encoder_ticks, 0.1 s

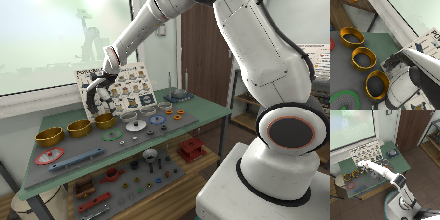R joints -8 27 92 3 29 -24, 749 137 84, -1 -1 -100, 96 28 -2, 114, tips 21 -1 176, 34 134 178, 9 134 178, -14 57 94, -30 55 84. Torso joints 405. Base. Camera 56 403 392, 63 -64 -43, -73 -68 -6
1956,2356,3093,2080,2383,1779,114,21,-1,176,34,134,178,9,134,178,-14,57,94,-30,55,84,405,0,0,2048

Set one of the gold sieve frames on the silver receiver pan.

1956,2356,3100,2096,2368,1774,114,21,-1,176,34,134,178,9,134,178,-14,57,94,-30,55,84,405,0,0,2048
